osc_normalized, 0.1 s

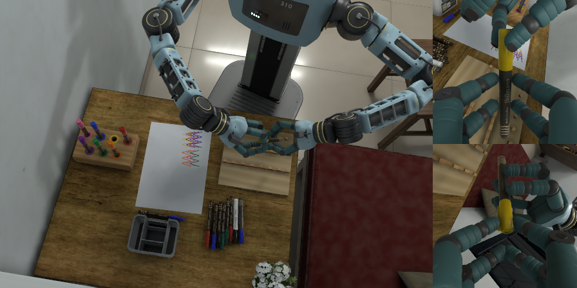R 510 144 219, -21 82 -53, -66 28 70, 10, tips 20 -12 128, 19 14 131, -19 5 127, -19 -4 127. L 459 165 166, 28 -76 -59, -78 -54 32, 14, tips 19 15 129, 19 -15 131, -19 -15 131, -19 15 131. Base. Camera 957 171 1235, -36 -13 -93, -44 90 4

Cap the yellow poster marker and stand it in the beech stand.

[0.005, -0.013, 0.003, 0.000, 0.000, 0.000, 0.99, 0.000, 0.000, 0.000, 0.000, 0.000, 0.000, 0.000, 0.000, 0.000, 0.000, 0.000, 0.000, -0.006, 0.014, 0.010, 0.000, 0.000, 0.000, 0.72, 0.000, 0.000, 0.000, 0.000, 0.000, 0.000, 0.000, 0.000, 0.000, 0.000, 0.000, 0.000, 0.000, 0.000, 0.000]
